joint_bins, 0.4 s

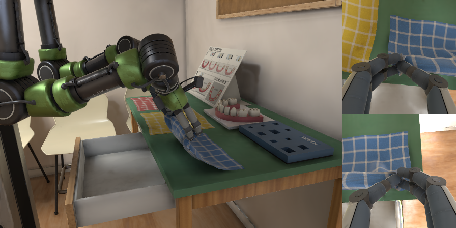R joints 24 -14 124 48 -101 70, 435 -263 892, 44 0 -90, 1 -100 0, 0, tips 0 -7 142, 12 6 144, -12 5 145. L joints -39 -7 118 18 -67 120, 433 -55 892, 44 0 -90, 1 -100 0, 0, tips 0 5 142, 12 -6 144, -12 -7 144. Torso joints 642. Base. Camera 208 -864 1147, 26 92 -30, 96 -28 -4

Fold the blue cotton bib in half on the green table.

127 130 125 127 127 129 0 128 128 128 128 128 128 128 128 128 129 129 126 130 127 128 0 128 128 128 128 128 128 128 128 128 128 128 128 128
